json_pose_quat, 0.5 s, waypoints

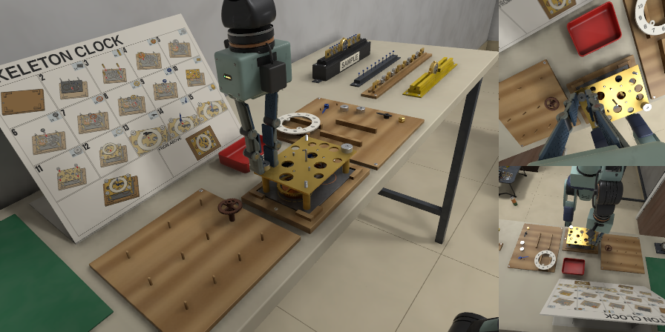R 486 59 76, 0 0 -100, -17 -99 0, 19. Base. Camera 130 451 396, 60 -60 -53, -75 -65 -11
{"arm": {"position": [0.486, 0.059, 0.076], "rotation": [0.000, 0.996, -0.086, -0.001], "gripper": 0.019}, "base": [0.000, 0.000, 0.000]}

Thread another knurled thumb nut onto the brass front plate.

{"arm": {"rotation": [0.001, 0.788, -0.616, 0.001], "gripper": 0.013}}
